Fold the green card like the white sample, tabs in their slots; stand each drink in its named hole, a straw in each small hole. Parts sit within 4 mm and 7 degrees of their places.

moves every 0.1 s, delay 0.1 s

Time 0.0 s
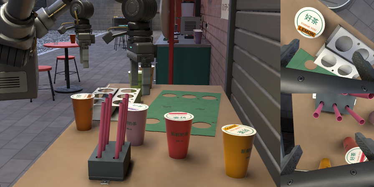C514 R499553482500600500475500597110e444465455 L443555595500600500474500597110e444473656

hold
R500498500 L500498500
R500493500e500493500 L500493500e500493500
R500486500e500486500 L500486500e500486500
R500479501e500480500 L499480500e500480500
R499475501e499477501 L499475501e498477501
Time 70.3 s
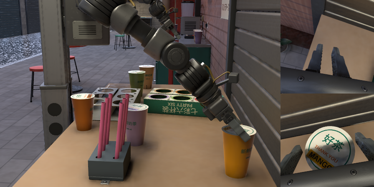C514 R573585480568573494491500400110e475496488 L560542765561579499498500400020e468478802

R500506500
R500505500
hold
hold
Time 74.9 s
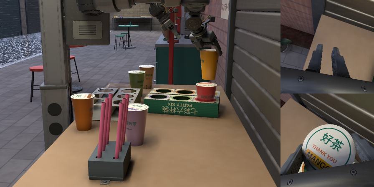C514 R584552653550573547569500427093e547484558 L560542766561579499498500400020e468478802

R500535512501498500500
R500522505
hold
R499501499
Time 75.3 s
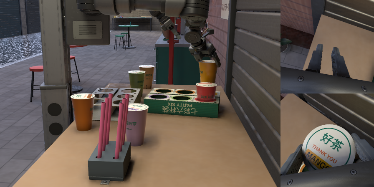C514 R585565659548573548570501429093e548496564 L560542765561579499498500400020e468478802

hold
hold
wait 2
R499498499
hold
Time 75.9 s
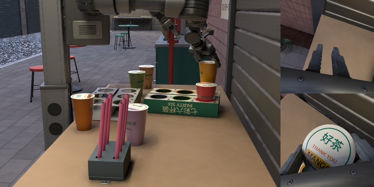C514 R584565658548573548570501429093e548496564 L560542766561579499498500400020e468478802

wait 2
R500508499
R500520499
R499531499
R500533500
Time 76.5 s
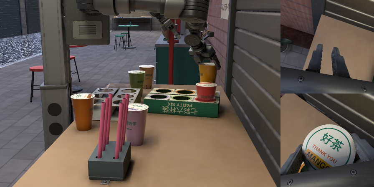C514 R585569658548573548570501429093e548499564 L560542766561579499498500400020e468478802

R499531500
R499525499500499499500
R499519499
R499514499
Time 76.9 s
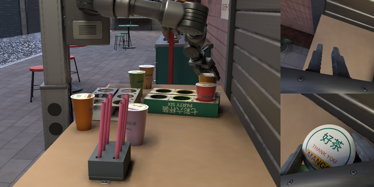C514 R585581658549573549571500429093e547508564 L560542766561579499498500400020e468478802

R499507500
hold
hold
hold
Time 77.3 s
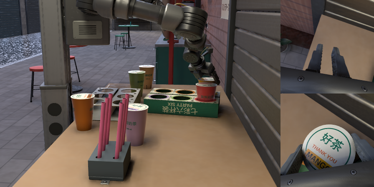C514 R585586658549572549571500429093e546511565 L560542766561579499498500400020e468478802

R499499499500500500511 L499499499500500500540
L499499499500500500540
L500499500500500500540
L500500500500500500540
L500500500500500500540
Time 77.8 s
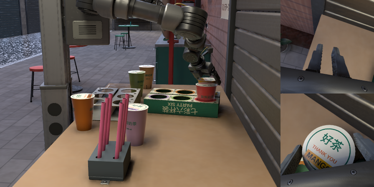C514 R585585658549572549571500429104e546511564 L560542766561579499498500400020e468478802

L500500500500500500540
L500500500500500500540
L500500500500500500540
L499500500500500500540
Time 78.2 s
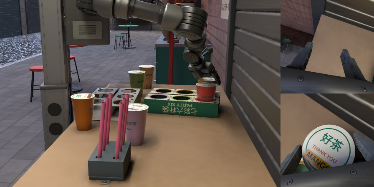C514 R585586658549572549571500429104e546511564 L560542766561579499498500400065e468478802

L500499500500500500530
hold
R500500500
R500495500 L497503496500503499500
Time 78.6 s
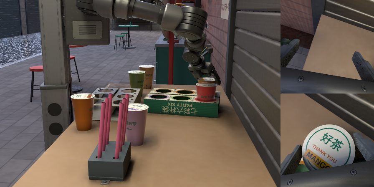C514 R585586658549573549571500429104e546511564 L560542766561579499498500400110e468478802

R500485500e503487501 L493510490500509499500
R500473496500501500500 L487519482499517499500
R499464489500502500500 L482526475499524498500
R498460476499504501500 L479530470498528497500
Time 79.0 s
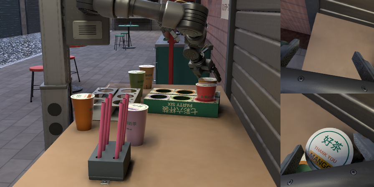C514 R584579657549573548570500429104e547504562 L557547761561578489483500402110e463483803

R498460463499506501500 L478531468498530497500
R498462453499507501500 L477531467498531498500
R497464449500508501500 L476531467499531498500
R497465452500507501500e489468463 L476531468498530497500
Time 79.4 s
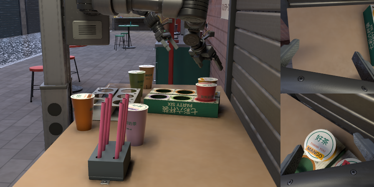C514 R584565645552573544565500424104e546495553 L549559750555576466449499414110e459487804

R497467456499507501500 L476532469498530497500
R498474466499506502500 L479527475498526498500
R499481475 L484521481499520499500
R500489484499503501500 L490513488499512499500
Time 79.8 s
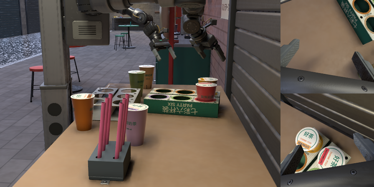C514 R582552628555574539558501418104e541484540 L539571738540573445419500441110e463490804

R499496492 L496506494500505499500
L499501498500502500500
hold
hold
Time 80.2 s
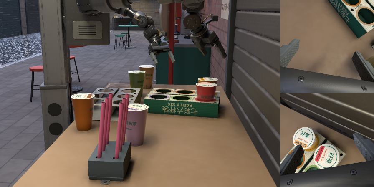C514 R582549623555575537556500417104e539482537 L537574735534573441413500450110e465491803

L500500500
hold
B497500498
B488500492
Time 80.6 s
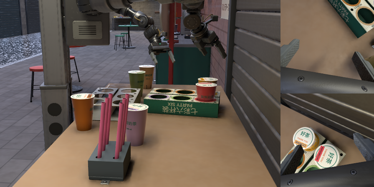C514 R582549623555575537556500417104e539481537 L537574735534573440413500451110e465491803

B474500484
B461501475
R495496497 L495497498 B450501469
L496497498 B442502464
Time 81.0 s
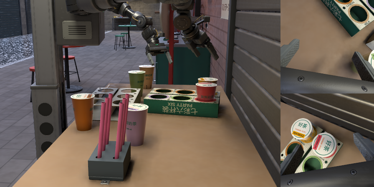C514 R566549612557575533550500413104e516481529 L528574727529573438410499457110e461491800

B437502462
B436502460
B438502462
B443502464
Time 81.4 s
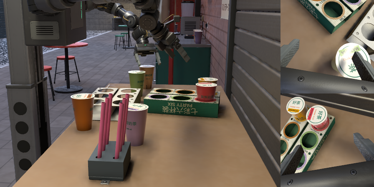C514 R534549597561575527540500408104e476481520 L510574715522573435406500467110e452491795

B450502468
B460501476
B473501484
R503502502 L503502501 B486500493
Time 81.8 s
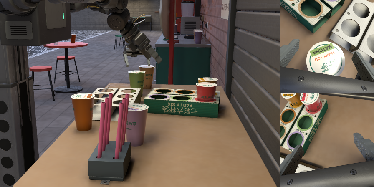C514 R512548589563574522533500405104e449481516 L497573708518573434403500474110e446491792

hold
hold
hold
hold
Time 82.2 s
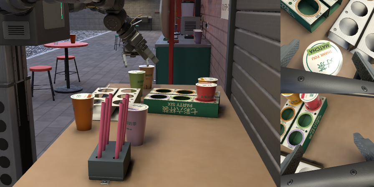C514 R512549589562575522532500405104e448481517 L497574708517573434403500475110e445491792

hold
hold
R501500500
hold
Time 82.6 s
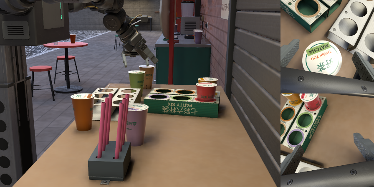C514 R511549589563575522532500405104e447481517 L497574708517573434403500475110e446491792

hold
hold
hold
L500502500
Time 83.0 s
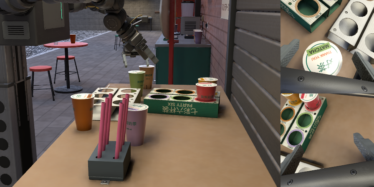C514 R511549589563575522532500405104e447481517 L497574708517573434403500475110e446491792

L500504501
L500506501
L500506501
L500506501
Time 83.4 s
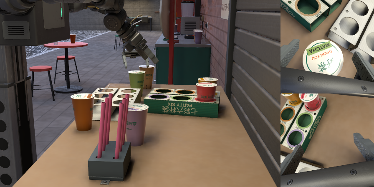C514 R511549589563575522532500405104e447481517 L497576708517573434403500475110e446492792

L500506501
L500506501e498506500
L500506501
L500506501
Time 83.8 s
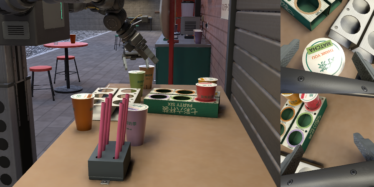C514 R511549589563575522532500405104e447481517 L497578708517573434403500475110e447493792

L500505501
L500506500
L500506500
L500506500
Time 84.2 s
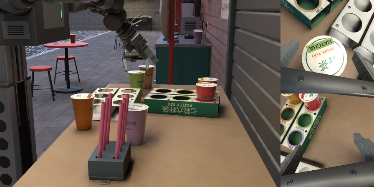C514 R511549589563575522532500405104e447481517 L497581709517573434403500475110e447494792

L500506501
L500506501
L500506500
L500506500
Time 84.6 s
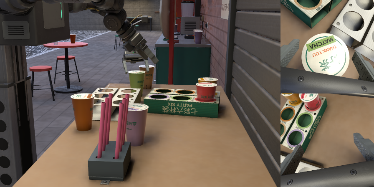C514 R511549589563575522532500405104e447481517 L497583709517573434403500475110e448495791

L500506500
L500506500
L499506500
L499506500
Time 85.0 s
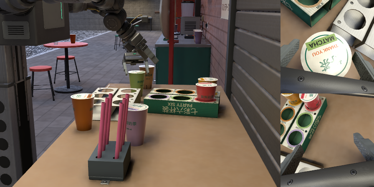C514 R511549589563575522532500405104e447481517 L497586709517573434403500475110e449496790

hold
hold
hold
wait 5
L500499500501500500480
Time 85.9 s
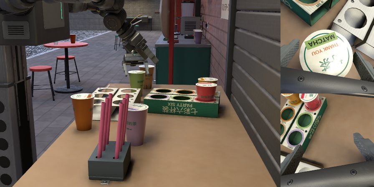C514 R511549589563575522532500405104e447481517 L497587709517573434403500475110e449497790

hold
hold
hold
L500494500
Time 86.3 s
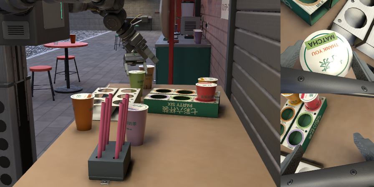C514 R511549589563575522532500405104e447481517 L497587709517573434403500475093e449497790

L499483500500500500496
L501469498
L502457496499499499500
L509455487499498499500
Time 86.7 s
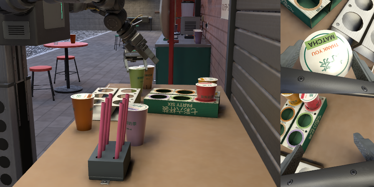C514 R512549589563575522532500405104e447481517 L497577709517573434403500474093e446494792

L518460475500497499500
L526469463500496500500e531487483
L530477457500495500500e539488475
L531482454499494500500e541490472
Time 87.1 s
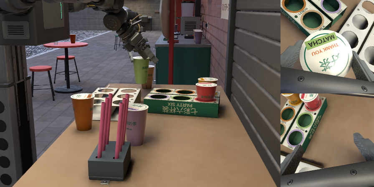C514 R512549589563575522532500405104e447481517 L506564696521573436405500469093e455489786

L531485454499494500500e541493468
L532487453500493499500e542492463
L532492454500493499500
L533495453500494500500
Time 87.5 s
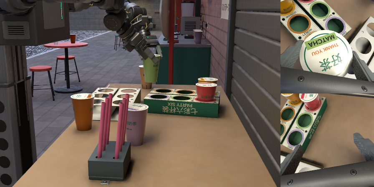C514 R511549589563575522532500405104e447481517 L517560679526573437408500462093e468487776

L533498453500494500500
L533499453500494499500
L532499453499493499500
L532498454500493500500
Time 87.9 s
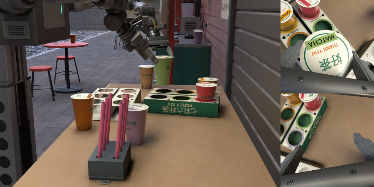C514 R512549589563575522532500405104e447481517 L532560658532573440412500453093e486487753

L532499454500494500500e523499449
L532500455500494500500e520500448
L531502457500494499500e516504450
L525506465500495499500e511507458
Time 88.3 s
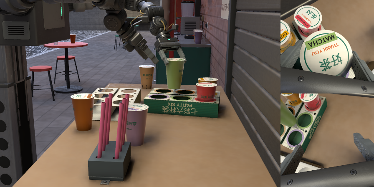C514 R512549589563575522532500405104e447481517 L545560639537573443416500446093e494488732

L517512477500496499500
L509512489
L503506497500499500500
hold
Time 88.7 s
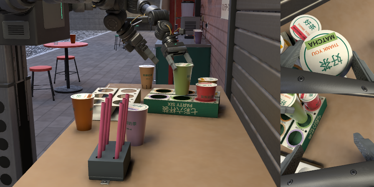C514 R512549589563575522532500405104e447481517 L550565632539573444418500443093e496491723

L499499502
hold
hold
hold
L499509501
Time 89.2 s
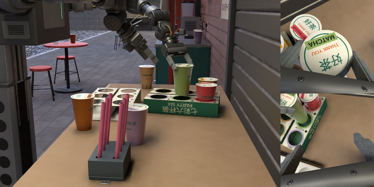C514 R512549589563575522532500405104e447481517 L550565632539573444418500443093e496491723

L499520501
L499530500499500500500
L500532500
L499531500
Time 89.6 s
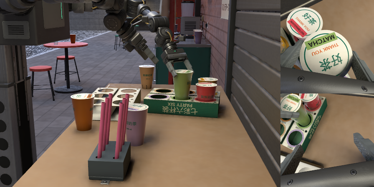C514 R512549589563575522532500405104e447481517 L550576632539573444418500443093e495499721

L498525500
L499518500
L499513501
L499507500
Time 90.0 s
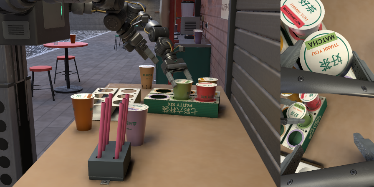C514 R512549589563575522532500405104e447481517 L550585632539573444418500443093e495505720

hold
hold
L499498501
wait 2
R499499500500500500506 L500499500500500500511
hold
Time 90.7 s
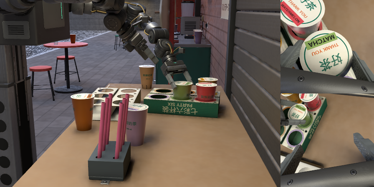C514 R512549589563575522532500405104e447481517 L550586632539573444418500443093e495506720

hold
R500500500
R500501499 L499499501
R498506491 L499489501
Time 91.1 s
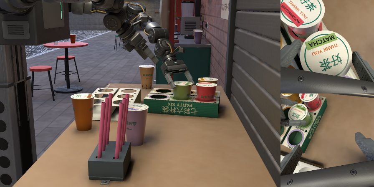C514 R511549589563575522532500405110e447481516 L550585632539573444418500443104e495506720

R495512482500499500500 L499476500
R490519469500498499500 L498459498
R487525459500497499500 L492449495500502500500e502463509
R486530451501497499500 L476454486500506500500
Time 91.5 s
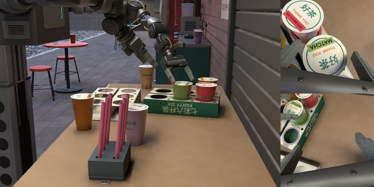C514 R509554580563575522534500406110e438488507 L549574632539573444418500443104e496496723

R485532448501497499500 L458467477500510500500
R485532447501496499500 L446485471500513500500
R486532448500496499500e454514476 L441496468500514500500
R487531451500497499500 L437501466500515500500
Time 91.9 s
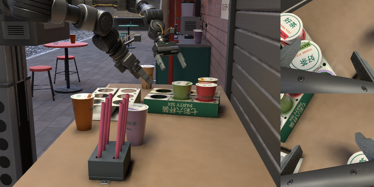C514 R504565562562574526538501407110e423496497 L535563624533572439412500453104e496490723

R488527458500498499500 L437502466500515500500
R490521467500498499500 L437502466500515500500
R493514477 L436502466500515501500e503499472
R497507488500499500500 L436502466500515501500
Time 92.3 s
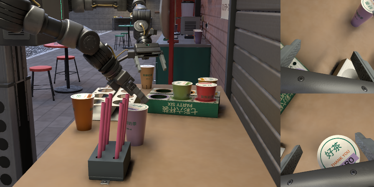C514 R499577543562573528542500409110e407501491 L507563609518572434403501474104e497491713

R499503496 L437502467500515500500
L438502468500515500500
L436502467500516500500
L436502467500515500500
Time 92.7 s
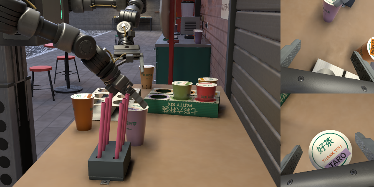C514 R498579541562573529542500409110e407501491 L482564596504573431400500494104e496492698

L436502467500515500500
L436502467500515500500e490502452
L440504469500514500500
L450517475500512500500
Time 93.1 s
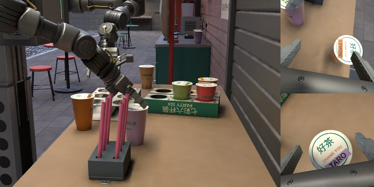C514 R498579541562573529542500409110e407501491 L459565584492573432401501513104e494494684

L463530482500509501500
L479533490500505501500
L491527496500502500500
L497516499
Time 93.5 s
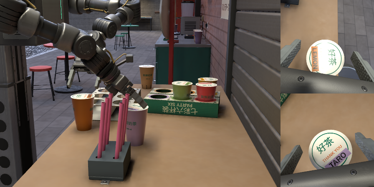C514 R498579541562573529542500409110e407500491 L443576576482573434403500526104e488504671

hold
L500500501500500500500
hold
hold
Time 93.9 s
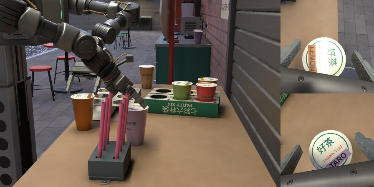C514 R498579541562573529542500409110e407500491 L442579576482573434403500526104e488506671

hold
hold
R500500501 L501500500
hold
hold
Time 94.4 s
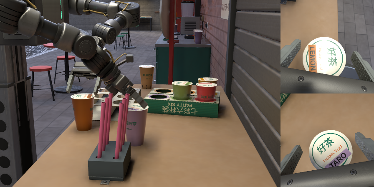C514 R498579542562573529542500409110e407501491 L442579576482573434404500526104e488505671

hold
L500500501500500500506
L499502500
L499505500
L499506500
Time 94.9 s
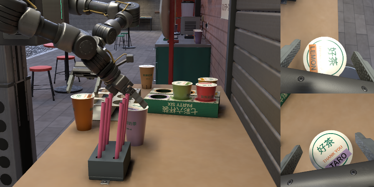C514 R498579542562573529542500409110e407501491 L442579576482573434403500526110e488506671

L500506500
L500506500
L499506500
L499506500
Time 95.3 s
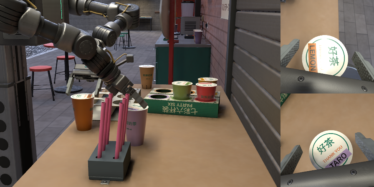C514 R498579542562573529542500409110e407501491 L442582576482573434404500526110e487508671

L500506500
L500506500
L500506500
L500506501
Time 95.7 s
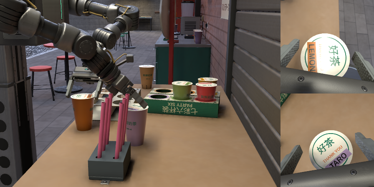C514 R498579542562573529542500409110e407501491 L442584576482573434404500526110e487510671

L500506501
L500506500
L500504500
hold
